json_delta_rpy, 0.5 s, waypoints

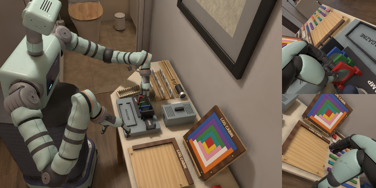R 458 -297 259, 0 0 -100, 100 0 0, 81, tips 13 -10 103, 18 89 104, 3 90 105. L 561 67 107, -3 -8 -100, -31 95 -6, 2, tips 12 -32 104, 17 -46 105, 3 -47 105. Base. Camera 553 -830 1013, -1 71 -71, 100 5 5

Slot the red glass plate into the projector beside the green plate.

{"right": {"position": {"x": 0.1, "y": -0.4, "z": -0.3}}, "left": {"position": {"x": -4.4, "y": -1.3, "z": -12.2}, "rotation": {"roll": 2.2, "pitch": -5.6, "yaw": -0.1}, "grip": 0.00, "thumb": {"thumb_x": 0.5, "thumb_y": -8.2, "thumb_z": -2.6}, "index": {"index_x": -0.3, "index_y": 5.8, "index_z": -2.3}, "middle": {"middle_x": 0.1, "middle_y": 3.0, "middle_z": -1.8}}, "base": {"forward": 0.2, "left": -0.1, "turn_left": 0.0}}
